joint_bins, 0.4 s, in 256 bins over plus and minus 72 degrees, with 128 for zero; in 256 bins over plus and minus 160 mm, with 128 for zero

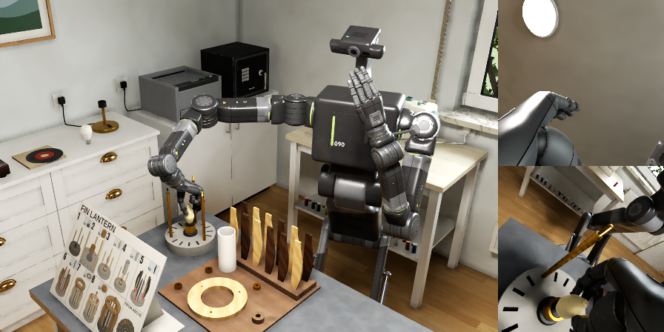R joints 93 68 -110 72 -63 99 31, 362 -482 974, 9 2 -100, -86 51 -7, 19, tips 9 29 124, 24 66 125, 7 62 125, -10 43 56, -22 41 51. L joints 28 -1 -18 136 -60 25 -168, 223 39 1453, -58 -62 53, -65 -4 -76, 96, tips 15 12 123, 21 -106 124, 4 -106 125, -13 -107 122, -28 -104 102. Torso joints 382. Base. Camera 1669 293 1885, -83 -35 -44, -39 92 0

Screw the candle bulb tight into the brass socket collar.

126 134 131 129 137 118 154 7 130 128 127 128 127 128 128 128 128 128 129 128 128 128 128 128 128 128 128 128 128 128 255 128 128 128 128 128 128 128 128 128 128 128 128 128 128 128 128 128 128 128
